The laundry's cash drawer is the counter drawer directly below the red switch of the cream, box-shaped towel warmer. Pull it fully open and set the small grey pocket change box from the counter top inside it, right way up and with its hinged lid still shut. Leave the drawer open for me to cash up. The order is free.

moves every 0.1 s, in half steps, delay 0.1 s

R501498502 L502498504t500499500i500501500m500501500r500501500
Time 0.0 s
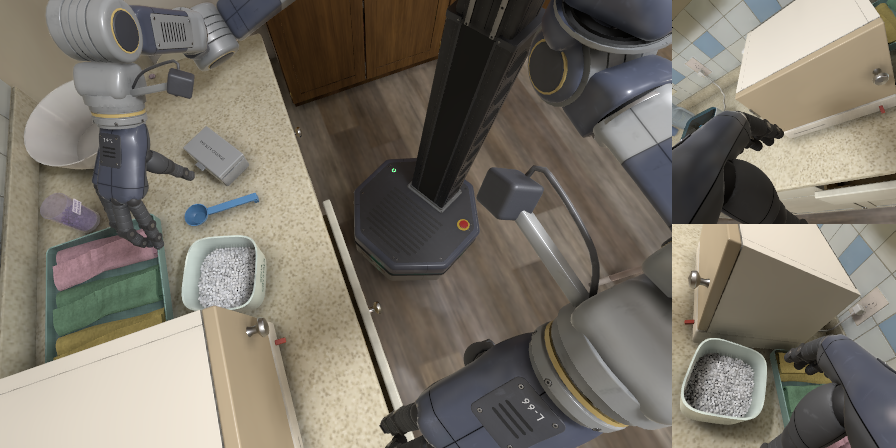C568 R424610301504600493473494404096t515488623i521606624m504606625r487607622l472604602e426611389 L514589241498600501580501560096t515512623i521394624m504394625r487393622l472396602e593590264

R503500510500502500500 L503502505501498502500t500491501i500509501m500509500r500509500l500507504
R502506517498508501500 L500510504502496508500t500488501i500513501m500512500r500512500l500509505
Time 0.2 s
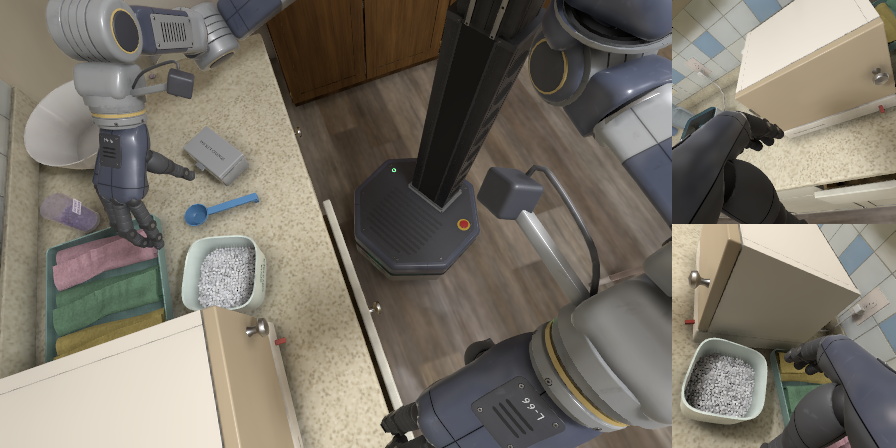C568 R424610301504600493473494404096t515488623i521606624m504606625r487607622l472604602e426611389 L514589241498600501580501560096t515511623i521396625m504395625r487394622l472396602e593590264

R497514529499514503500 L498522505505494513500t500485501i500513501m500512500r500512500l501509504
R496522543499520503500 L498534508510490519500t500487500i500512500m500512500r500512500l501510504
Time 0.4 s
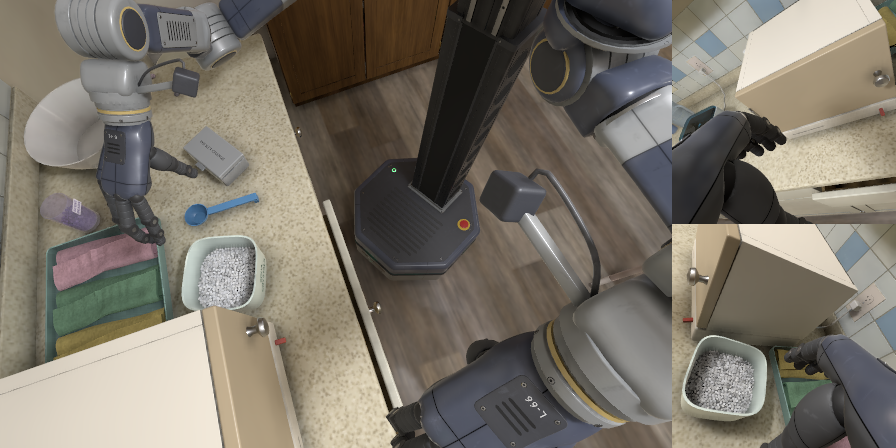C568 R424611303503600492469494405096t515488623i521606624m504606625r487607622l472604602e426612391 L514590241494600502579504562081t515502624i521406625m504404625r487404622l472403606e594592265

R494530560498526501500 L499544510512486526500t500488500i500511500m500512500r500512500l500508502
R492538577496532500500 L502552512513484527500t500488500i500510500m500512500r500512500l500513501
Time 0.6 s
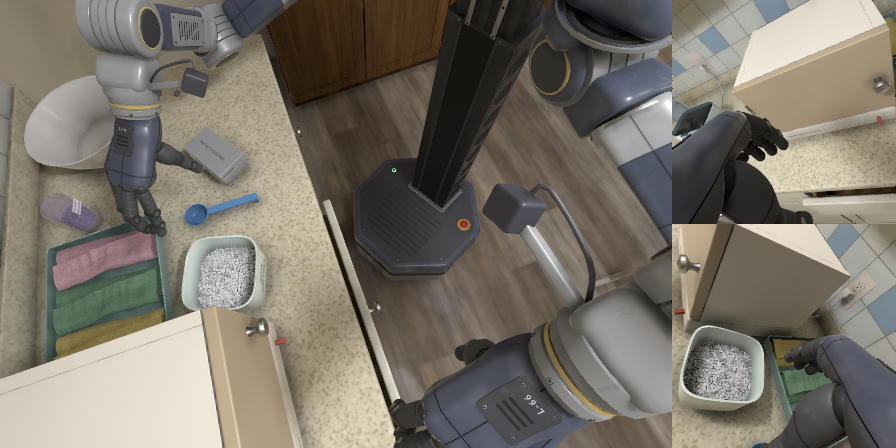C568 R423614308502600492461493408096t515488623i521606624m504606625r487607622l472604602e427615394 L513595242486599506575507565065t515493624i521414626m504412625r488411622l473409609e595598266

R489540588494532501500 L502556517515482528500t500495500i500504500m500510500r500506500l500510500
R484540593493528499500 L501560518515480528500t500497500i500505500m500505500r500505500l500504500e518590550
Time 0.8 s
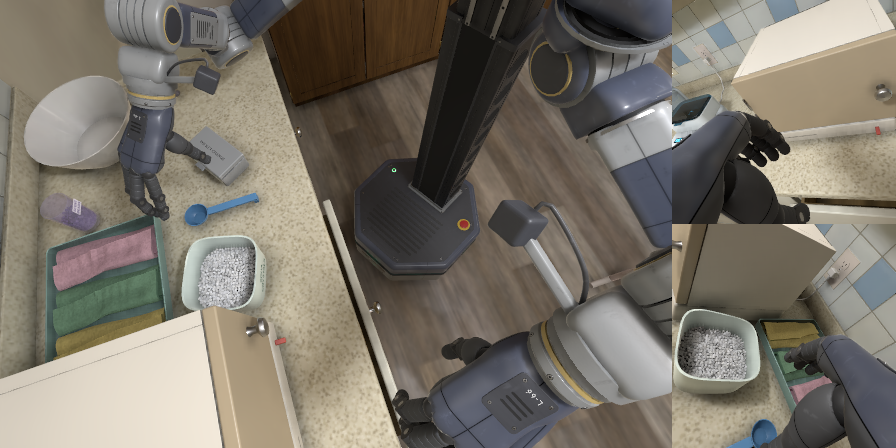C568 R422618317500599489450491414096t515488623i521606624m504606625r487607622l472604602e428621401 L513601243475596509570511570052t515486625i521420626m504419625r488419622l473418609e597607270

R478538594490522499500 L501564518514480526500t500498500m500503500r500504500l500502500e515590558
R473538594487516498500e558564582 L502566520514478526500t500497500e507592567
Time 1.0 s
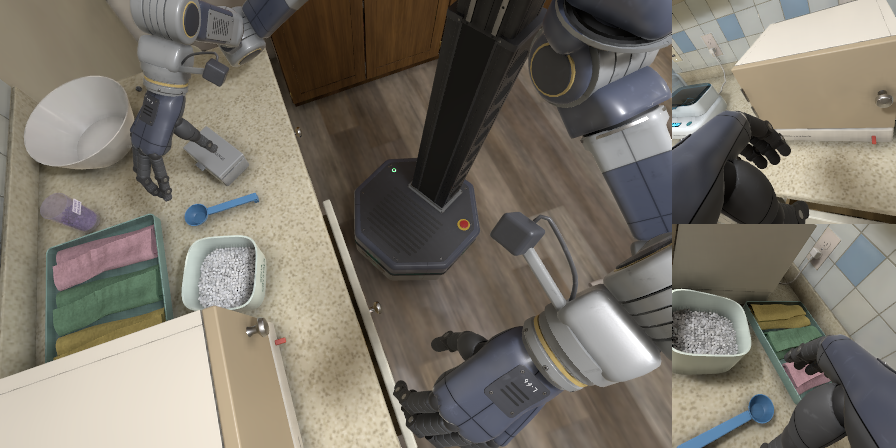C568 R420623327499599486442488419096t515488623i521606624m504606625r487607622l472604602e432628409 L513607245464592512563514576048t515485624i521422626m504422625r488421622l472420609e599617275

R471536593486512496500e570562576 L501570522515476524500t501488498i500506499m500504499
R468534592485508494500e580558564 L501572522516474521500t500497500i500503500m500501500
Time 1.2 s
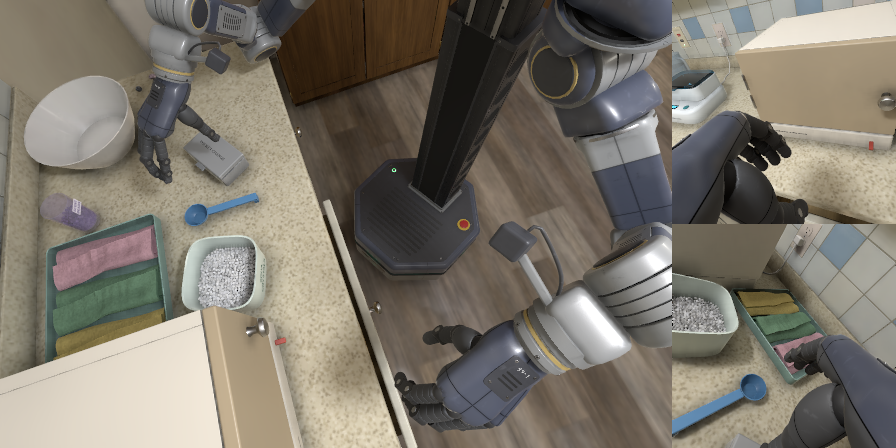C568 R417627336499598481437485424096t515488623i521606624m504606625r487607622l472604602e438635418 L512615247454588514555516582044t515483624i521423626m504424625r488423622l473421609e600628283

R470530587485504492500 L502574524517474518500t500502500i500499500m500499500
R471526577485500494500 L502578529518472517500
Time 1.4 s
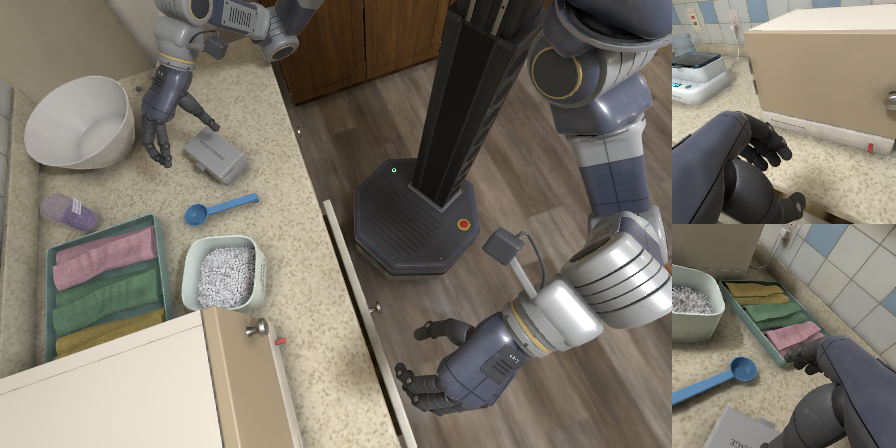C568 R413631346501597475435482426096t515488623i521606624m504606625r487607622l472604602e447642425 L512622250446583514545514588038t516479624i521426625m504425625r488423622l473421609e599638292

R477518558486500496500 L502580529517470514500m500499500
R482512539492500498500 L501580531517470511500
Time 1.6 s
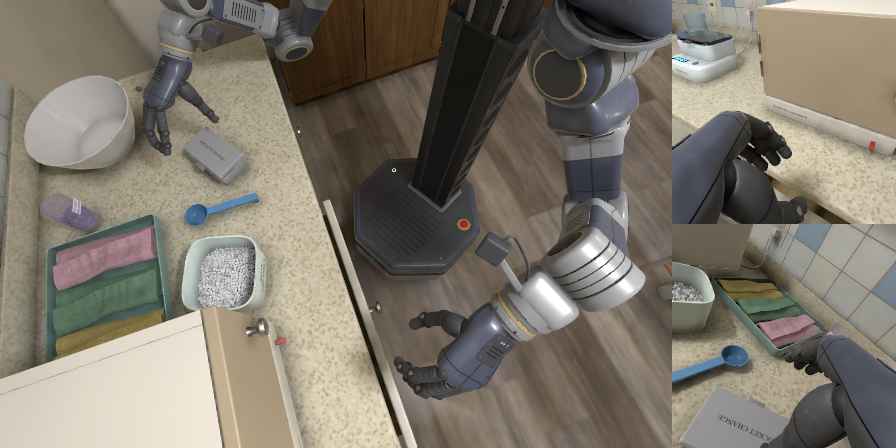C568 R410633353503595469435479427096t515488623i521606624m504606625r487607622l472604602e455647429 L512631253439578514534511593043t515482624i521424625m504424625r488423622l473421609e596647304

R492506523496498497500 L501574531518472508500
L502570529516474505500e384538631
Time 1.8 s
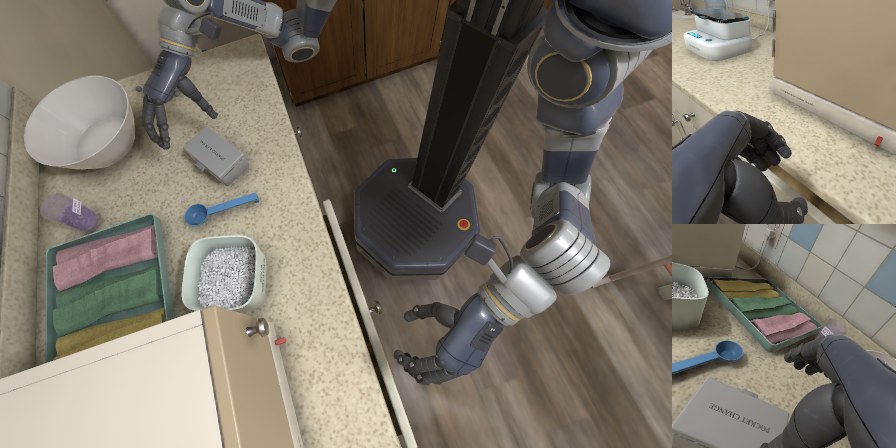C568 R409634357504594467435477428096t515488623i521606624m504606625r487607622l472604602e460649430 L512639256434575511523506597044t515482624i521424625m504424625r488423622l473421609e589655318

R501500502500500500500 L502566529516474500500
L503564530518476499500e385496615
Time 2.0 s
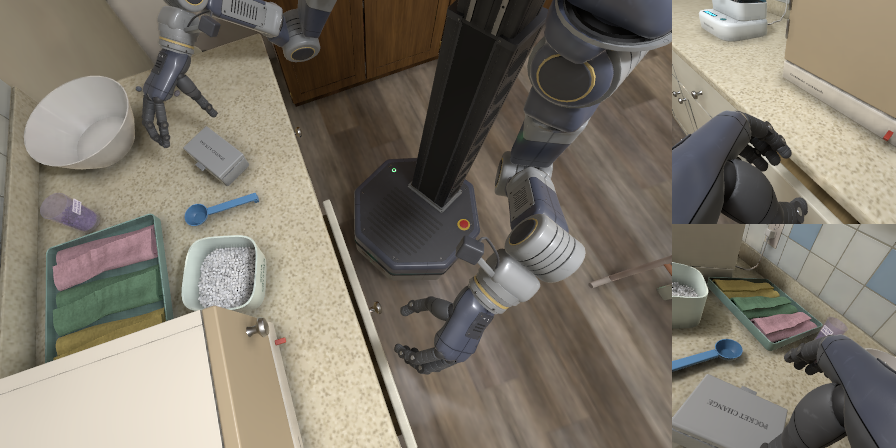C568 R409634357505594466435478428096t515488623i521606624m504606625r487607622l472604602e460649430 L512647258432573509513500599044t515482624i521424625m504424625r488423622l473421609e576660333

L505564529517474498500e402478605
L504568532518474495500e418466597
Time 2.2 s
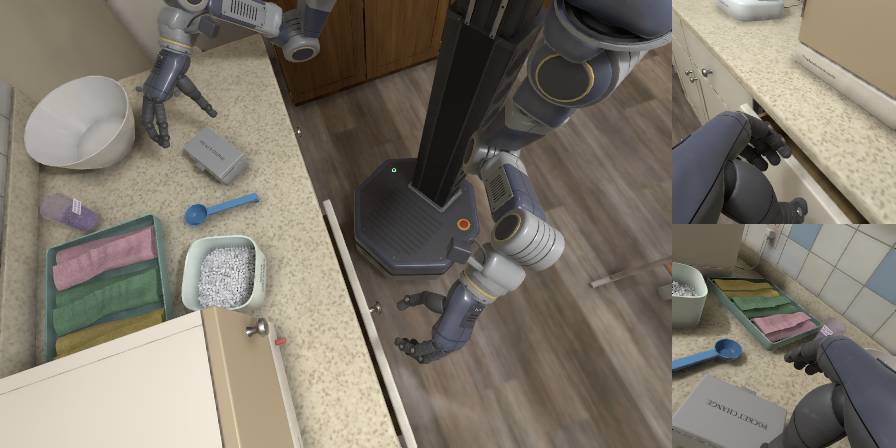C568 R408634357505594466435477428096t515488623i521606624m504606625r487607622l472604602e460649430 L512653261431572507504494600044t515482624i521424625m504424625r488423622l473421609e563659345

L502572533519472492500e431460587
L502574533520472491500e444456578
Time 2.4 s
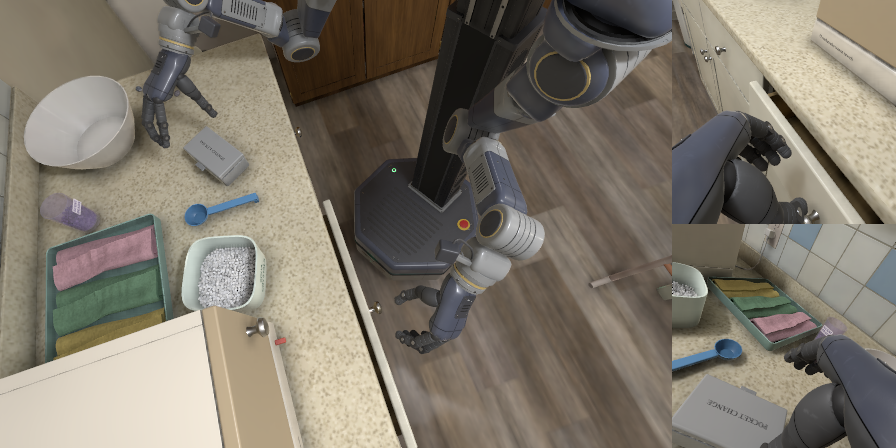C568 R408634357505594467435477428096t515488623i521606624m504606625r487607622l472604602e460649430 L512661265432573505493487599044t515482624i521424625m504424625r488423622l473421609e553656356

L493578533519472490500e457456567
L479586529518476490500e464460551
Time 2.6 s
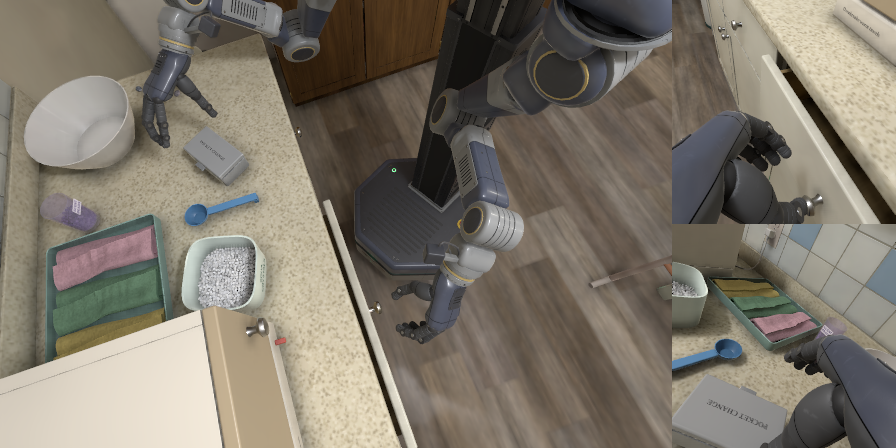C568 R408634357505594467435477428096t515488623i521606624m504606625r487607622l472604602e460649430 L512670268434575504482480596044t515482624i521424625m504424625r488423622l473421609e547651365

L468578520512482493500
L464562508506490494500t500499500i500501500m500501500r500501500l500501500
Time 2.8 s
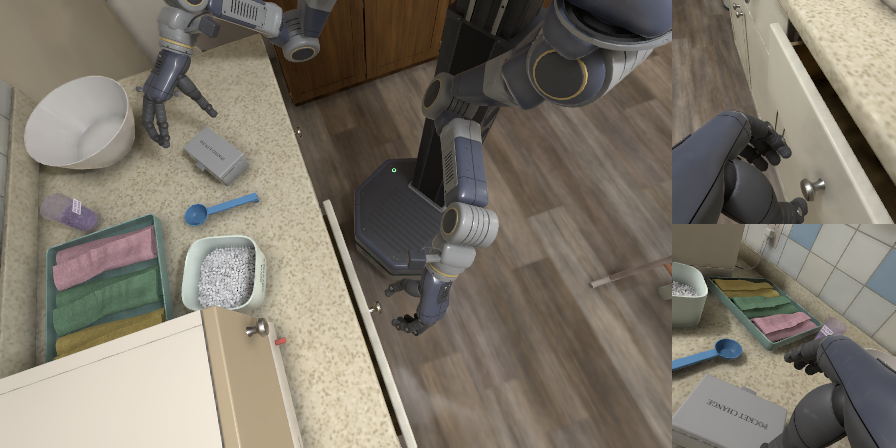C568 R408634357505594467435477428096t515488623i521606624m504606625r487607622l472604602e460649430 L509679271436577503474475593044t515482624i521424625m504424625r488423622l473421609e543646371

L470542503503496496500t500497500i500502500r500503500l500503500
L478526501t500488498i500506499m500503499r500506500l500506500
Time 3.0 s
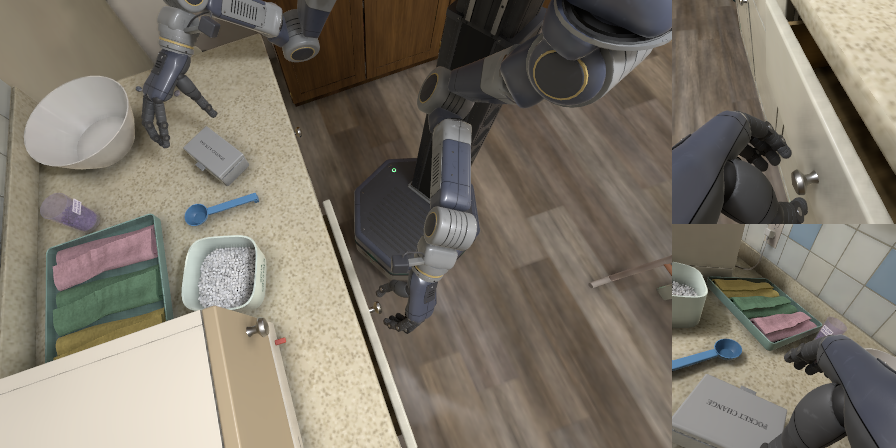C568 R408634357505594467435477428096t515488623i521606624m504606625r487607622l472604602e460649430 L504685272438578503471474592043t515482624i521424625m504424625r488424622l472422609e541644373

R503498501 L484518500t500493500i500505500m500508500
L484516500t500498500i500504500m500504500r500505500l500505500
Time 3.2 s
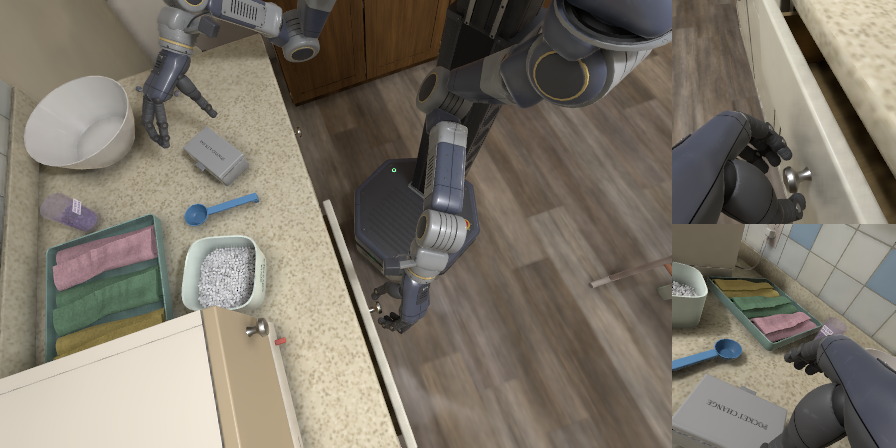C568 R408634357505594467435477428096t515488623i521606624m504606625r487607622l472604602e460649430 L502688272438578502470473592033t515475623i521428625m504426625r488428622l472426609e540644373

L488512499t500499501i500504500m500504500r500505500l500505500
Li500504500m500504500
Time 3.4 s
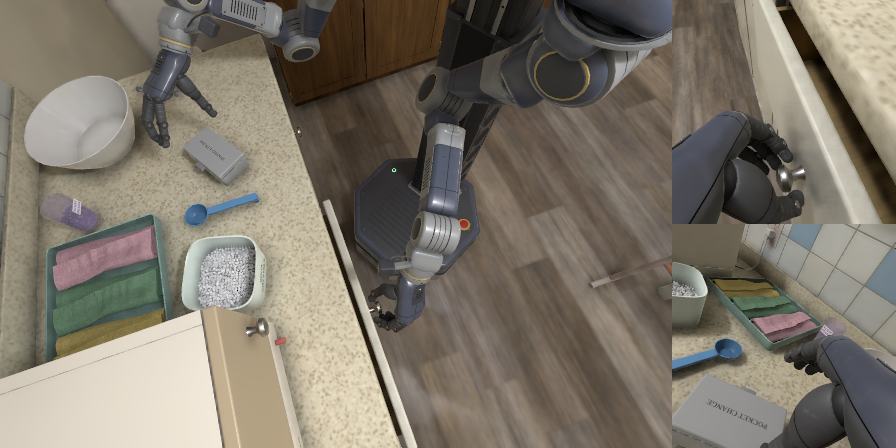C568 R408634357505594466435477428096t515488623i521606624m504606625r487607622l472604602e460649430 L500689272438578503470473592030t515475624i521430625m504430625r488430622l472429609e540644372

Lt500497500i500503500
Lt500493498i500504499
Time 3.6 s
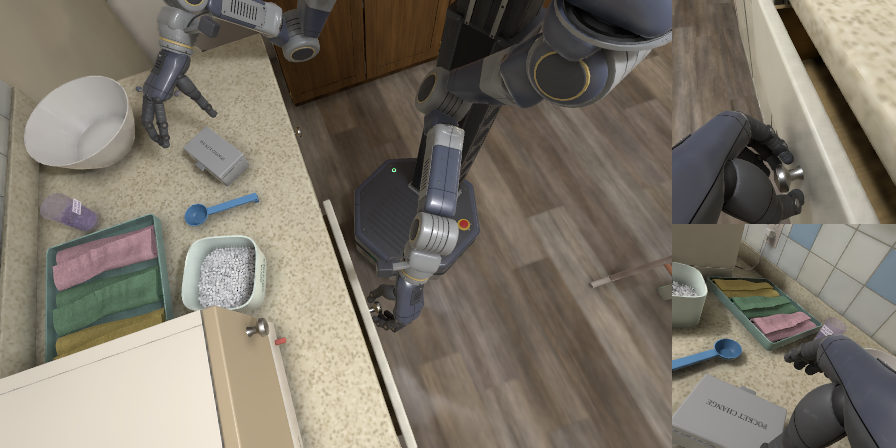C568 R408634357505594467435477428096t515488623i521606624m504606625r487607622l472604602e460649430 L500690272438578502470474592026t515474624i521432625m504432625r488433622l472431609e539644372

Lt501485496i500508498m500503499r500504500l500504500
Lt500491498i500504499m500501499
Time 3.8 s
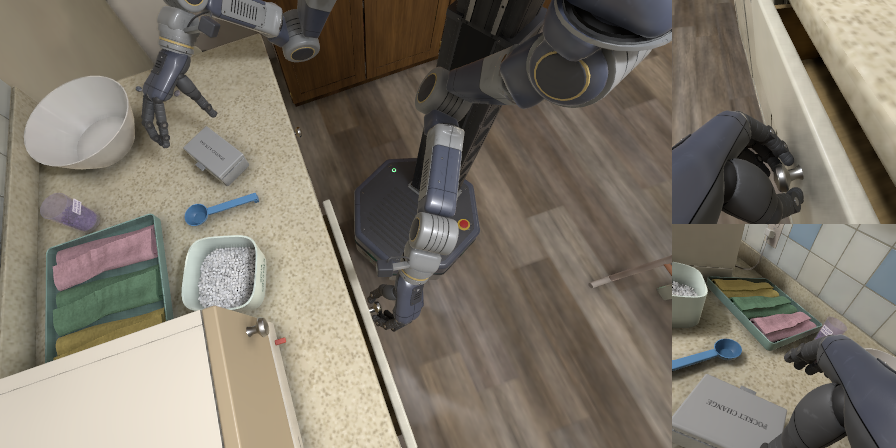C568 R408634357505594467435477428096t515488623i521606624m504606625r487607622l472604602e460649430 L500690272438578502470473592022t516471624i521435625m504434625r488434622l472432609e539644372

Li500502500
R506498499 Lt500494499m500501500
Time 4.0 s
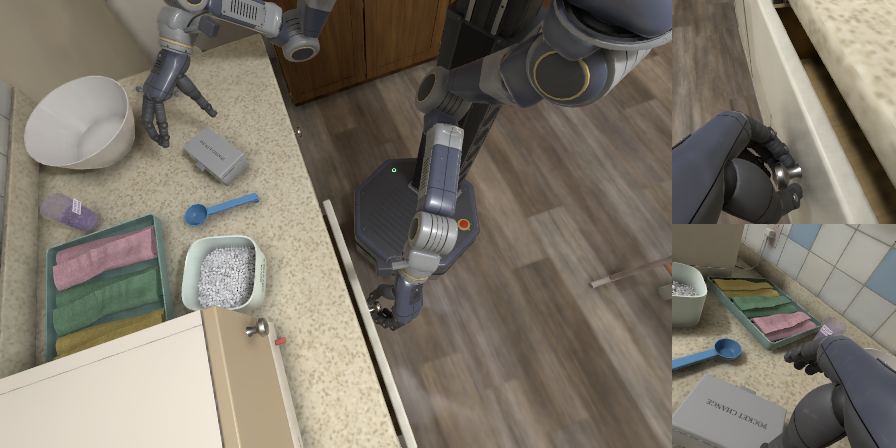C568 R408634357505594466435477428096t515488623i521606624m504606625r487607622l472604602e460649430 L500690272438578503470473592018t516469623i521438624m504434624r488437622l472435609e539644372

Lt500493498i500502500m500503500r500502500l500502500
hold
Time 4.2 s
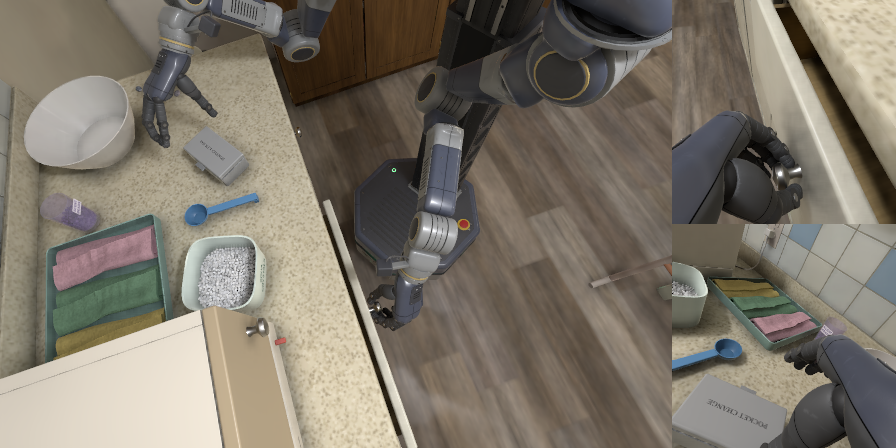C568 R409634357505594466435477428096t515488623i521606624m504606625r487607622l472604602e460649430 L500690272438578503470473592017t516469623i521438624m504434625r488437622l472435609e539644372

Lr500502500l500502500
Lt499495499i501500500
R502500499 Lt499493498i500501500
R505510497 Lt500480493i500507498m500505498
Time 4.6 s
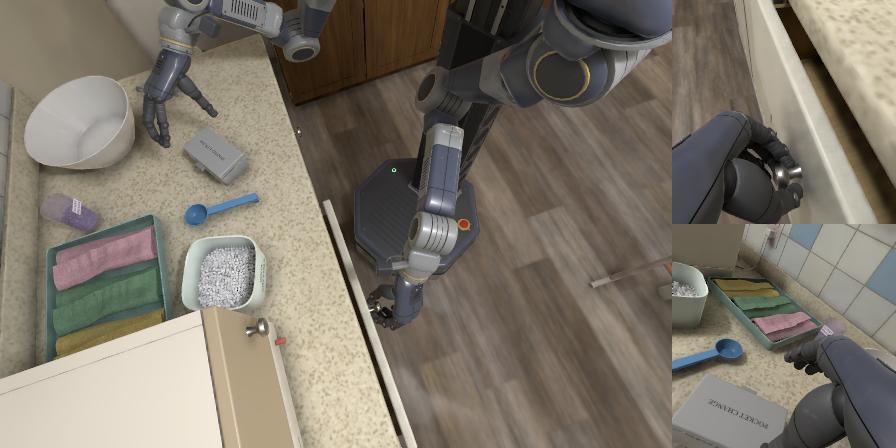C568 R409634357505594466435477428096t515488623i521606624m504606625r487607622l472604602e460649430 L500690272438578502470473592017t517469623i521439624m504435625r488439622l472437609e539644372

R508524498 Lt502467486i499514495m500509497
R510540497 Lt502466484i500516494m500510496
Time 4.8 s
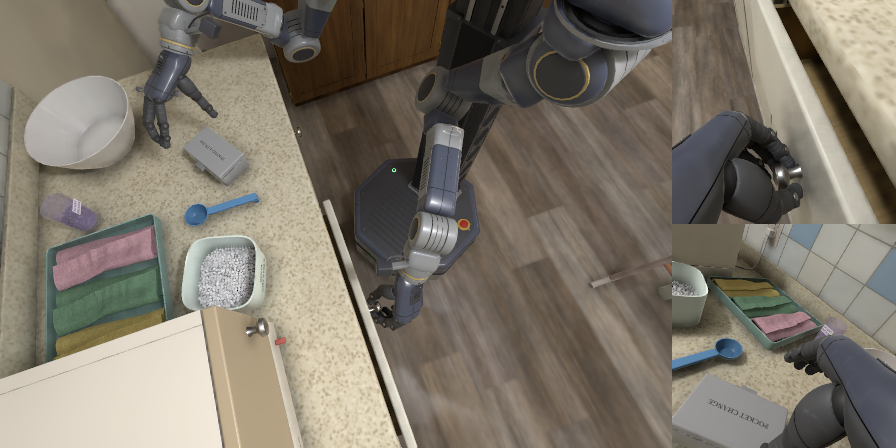C568 R409635357505594466435477428096t515488623i521606624m504606625r487607622l472604602e461650430 L500690272438578503470473592015t517468623i521440624m504435625r488439622l472438609e539644372

R510550497 Lt501468484i500516494m501512496r500502500l500501500
R508550498 Li500517493m501512495l500502500
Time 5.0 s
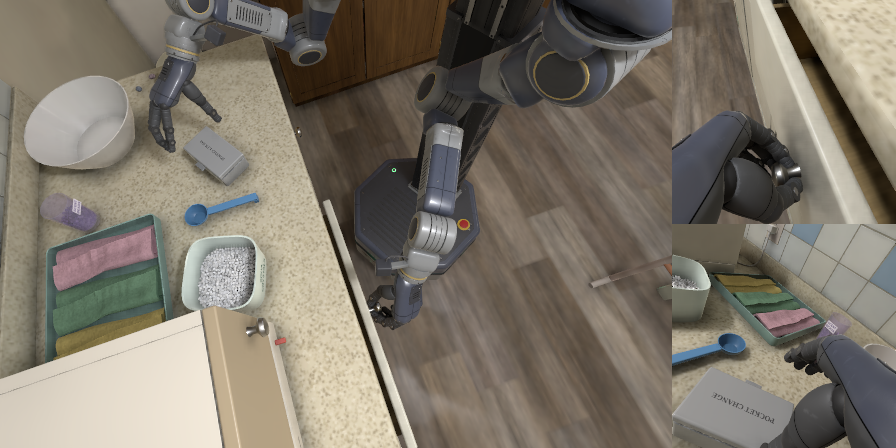C568 R409640357505594466435477428096t515488623i521606624m504606625r487607622l472604602e465652429 L499690272438579502470474592010t520463622i520440624m503436625r488439622l472438609e539644372

R504542500 Lt497470485
R503528501e523508497
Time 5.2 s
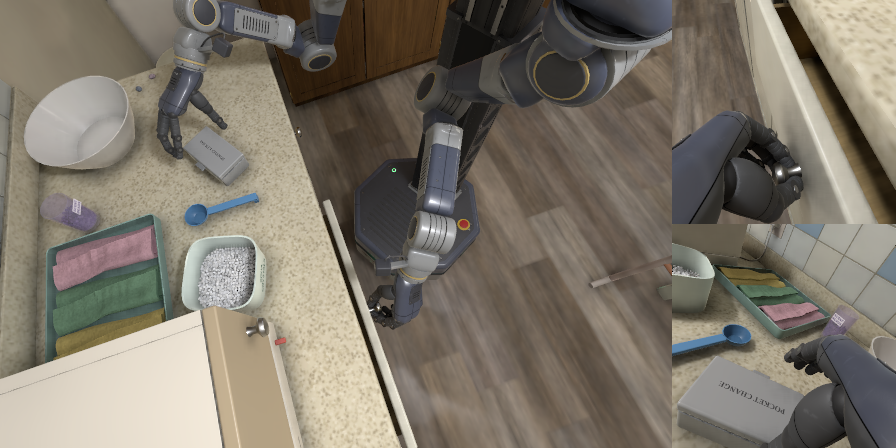C568 R410645357505594466435477428096t515488623i521606624m504606625r487607622l472604602e471655427 L500690272439579502470474592009t520463622i521441624m504436625r488441622l472439609e539644373

R502520499 Lt500468483i499518493m501512496r500501500l500501500
R502518499
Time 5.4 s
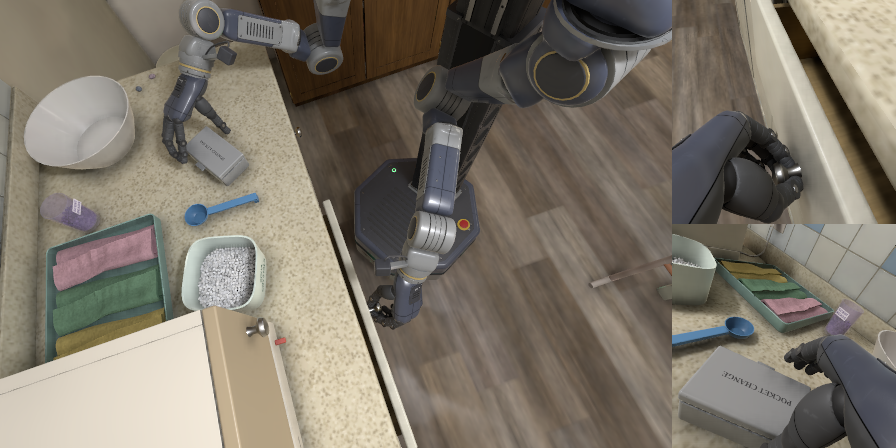C568 R410649357505594466435477428096t515488623i521606624m504606625r487607622l472604602e474656426 L500690272439579502469474592009t520463622i520441624m504436625r488441622l472440609e539643373

R504518500t500505501i500496501m500495500r500495500l500497502 L508498498
R504510500 L515500499
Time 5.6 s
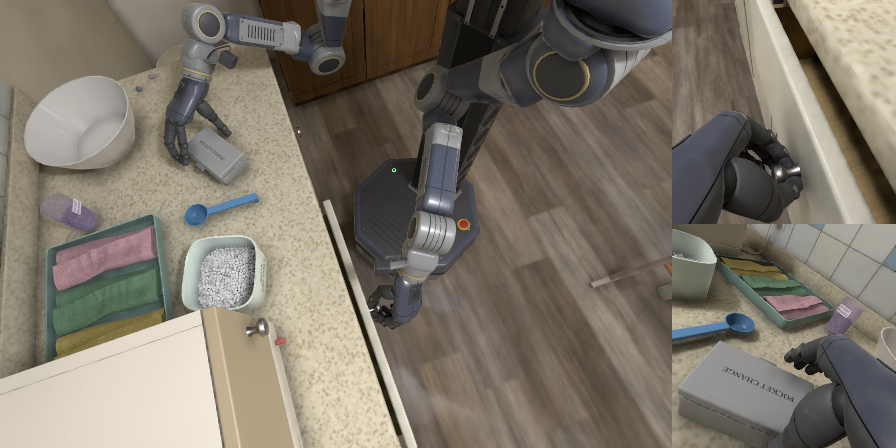C568 R410651357505594466435477428096t515488623i521606624m504606625r487607622l472604602e475656425 L499690272439579502470474592009t519462622i519441624m504436625r488442622l472440609e539644372

Rt500505501i500494501m500495500r500495500l500497502 L523500501
Rt500506500i500494500m500495500r500495500l500496502 L530500504t501468483i501519493m501513495r500502500l500502500
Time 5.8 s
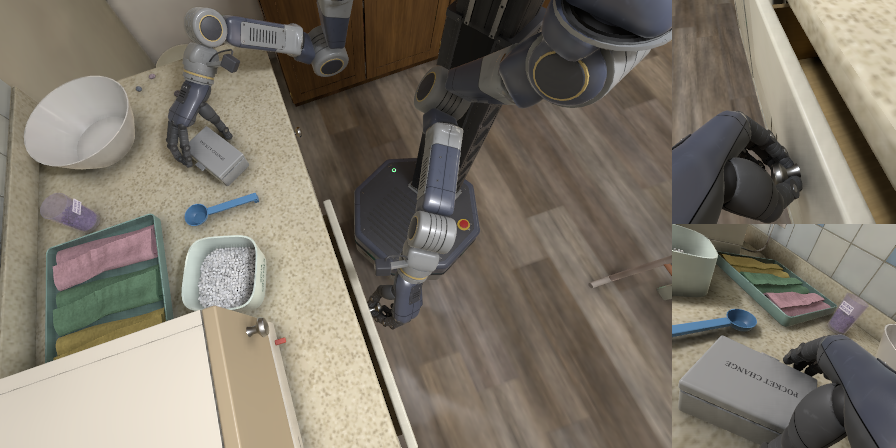C568 R410653357505594467435477428095t515492624i521602625m504602625r488602622l472602604e477657425 L500690272438579502470474592009t519462622i519441624m504436626r488442622l472440609e539644373

Rt500506500i500495500m500495500r500495500 L535500506
Rt500505500i500496500m500495500r500495500l500497501 L546500509
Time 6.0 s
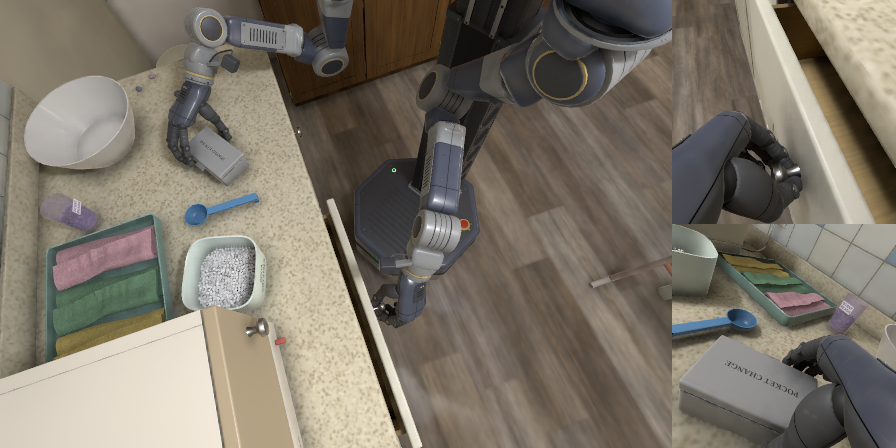C568 R410653357505594466435477428089t515495624i521598626m504600625r488600622l472600605e477657425 L502690273439579502470474592009t520462622i519441624m504436626r488443622l472441609e540644374

Rt500505500i500495500m500495500r500495500 L559498513
Rt500506500m500495500r500495500 L577500520
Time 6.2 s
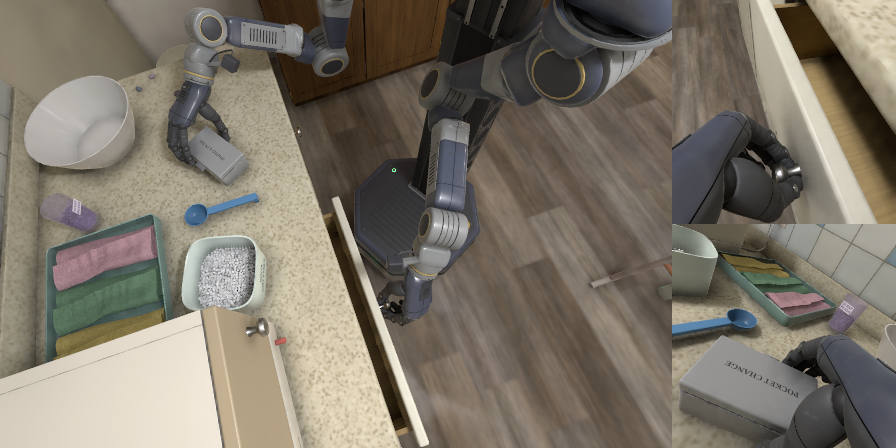C568 R410653357505594467435477428082t515499624i521595625m504596625r488596622l472598606e477657425 L506690274439579502470474592009t520463622i520441625m504437626r488444622l472442609e542643375

Rt500505500i500496500m500495500r500495500l501493503 L590500524e520488525
Rt500505500i500495500m500495500r500495500l501485503 L598500526
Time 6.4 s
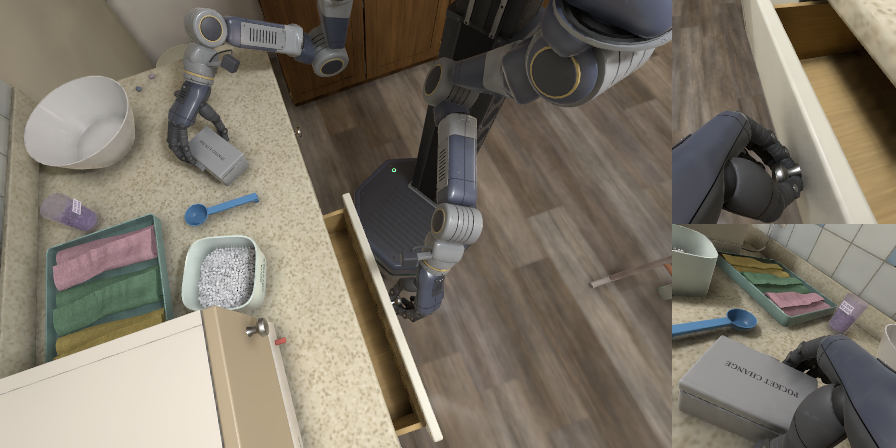C568 R410653357505594467435478428075t515502624i521592625m504593625r488593622l472597606e477657425 L513690276438579502470474592009t520463622i520441625m504437626r488444622l472442609e544642378

Rt499500500i500501500m500495500r500495500l500487503 L598500526e515488519
Rt500501500i501500500m499500500r499500500l500495501 L598500526e506490515
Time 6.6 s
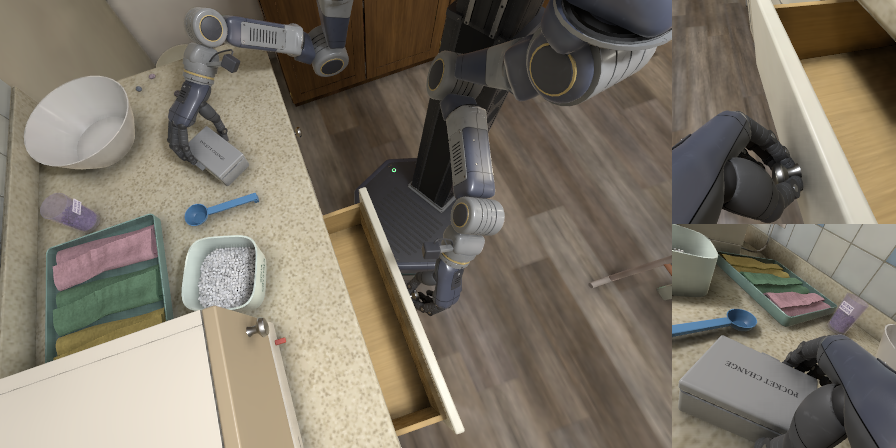C568 R410653357505594467435477428073t515503624i521591625m504590625r488590622l473589609e477657425 L522690280438579502470474592009t520463622i520441625m504437626r488444622l472442609e546640381

Rt500519500i500491500m500497500r500499500l500504500 L598500526e506494511
Rt502536496i499482499m500493499r500497500l500504500 L598500526e509500504
